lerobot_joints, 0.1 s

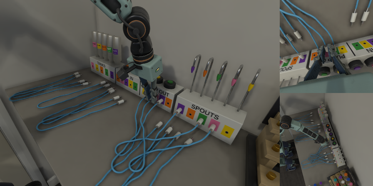R joints -5 35 -29 101 42 35 -51, 608 -147 928, 36 0 -93, -2 100 0, 12. Torso joints 335. Base. Camera 220 -419 1227, 65 56 -52, 68 -74 6
{"j1.pos": -4.9, "j2.pos": 34.9, "j3.pos": -29.4, "j4.pos": 100.5, "j5.pos": 42.4, "j6.pos": 34.5, "j7.pos": -50.6, "grip.pos": 9, "t1.pos": 335.2, "forward.pos": 0.0, "left.pos": 0.0, "turn_left.pos": 0.0}

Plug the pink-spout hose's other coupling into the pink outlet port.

{"j1.pos": -4.8, "j2.pos": 35.2, "j3.pos": -29.2, "j4.pos": 100.0, "j5.pos": 42.7, "j6.pos": 34.2, "j7.pos": -50.6, "grip.pos": 0, "t1.pos": 335.2, "forward.pos": 0.2, "left.pos": 0.0, "turn_left.pos": 0.0}
